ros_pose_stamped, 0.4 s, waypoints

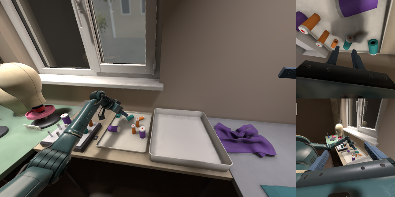R 235 -274 430, 58 81 -7, 81 -57 17, 110. L 651 95 77, 29 -51 -81, 74 65 -14, 38. Base. Camera 119 -9 493, 86 -9 -50, -10 -99 0
right_pose: {position: {x: 0.2349, y: -0.2742, z: 0.4296}, orientation: {x: -0.620, y: -0.388, z: -0.631, w: 0.259}}
right_gripper: {position: 0.1100}
left_pose: {position: {x: 0.6507, y: 0.0947, z: 0.0772}, orientation: {x: 0.373, y: 0.875, z: -0.187, w: 0.244}}
left_gripper: {position: 0.0382}
base: {forward: 0.0000, left: 0.0000, turn_left: 0.000}

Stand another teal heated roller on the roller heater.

left_pose: {position: {x: 0.6590, y: 0.0840, z: 0.0276}, orientation: {x: 0.377, y: 0.873, z: -0.188, w: 0.244}}
base: {forward: 0.0001, left: 0.0000, turn_left: 0.000}
